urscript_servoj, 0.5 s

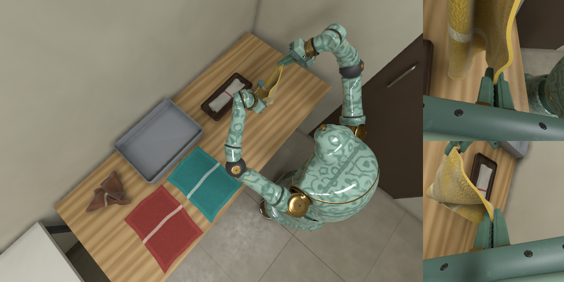R joints 153 30 -72 72 -115 117 -111, 609 -131 418, 52 38 -76, 62 44 65, 3. L joints 127 18 -65 71 -89 107 -69, 575 -19 268, -18 -67 -72, -98 21 5, 3. Torso joints 88. Base. Camera 379 514 1180, 25 -22 -94, -72 -70 -2
servoj([2.6742, 0.5159, -1.2588, 1.2566, -2.0083, 2.0390, -1.9430]) # right
rq_move(248) # right
servoj([2.2233, 0.3122, -1.1416, 1.2462, -1.5491, 1.8647, -1.2043]) # left
rq_move(248) # left
set_torso([0.088])
set_base([0.000, 0.000, 0.0000])

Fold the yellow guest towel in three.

servoj([2.6557, 0.5268, -1.2855, 1.2897, -2.0913, 1.9976, -1.7809]) # right
rq_move(255) # right
servoj([2.3923, 0.3161, -1.2545, 1.2182, -1.7040, 1.8935, -1.2080]) # left
rq_move(254) # left
